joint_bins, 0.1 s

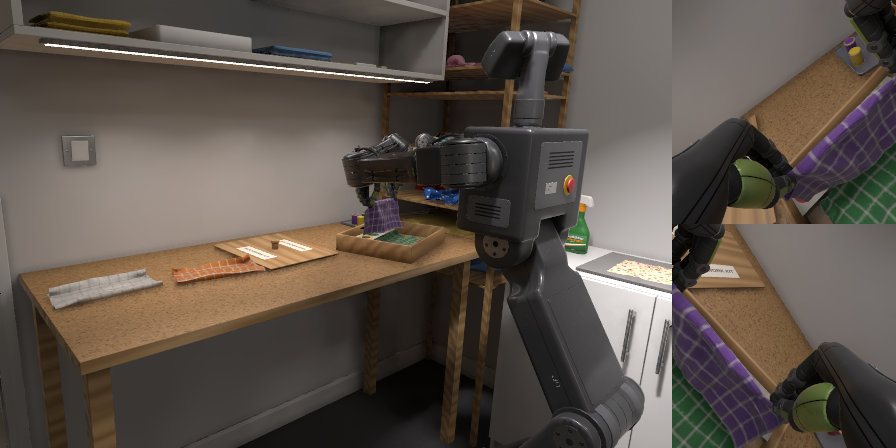R joints 62 28 -27 67 55 -82 -18, 649 -245 166, 1 0 -100, 84 54 1, 0, tips 13 45 124, 21 51 126, 2 49 125, -13 47 122, -28 48 110. L joints 82 1 -77 71 42 -87 71, 590 -69 168, 1 0 -100, -100 -7 -1, 0, tips 13 -44 124, 17 -57 126, 4 -52 125, -13 -48 122, -28 -50 110. Torso joints 462. Base. Camera -554 1088 453, 73 -64 -22, -65 -76 3

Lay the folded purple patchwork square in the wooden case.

128 128 128 128 128 128 128 0 128 128 128 128 128 128 128 128 128 128 128 128 128 128 128 128 127 128 126 129 129 127 0 128 128 128 128 128 128 128 128 128 128 128 128 128 128 128 128 128 128 128
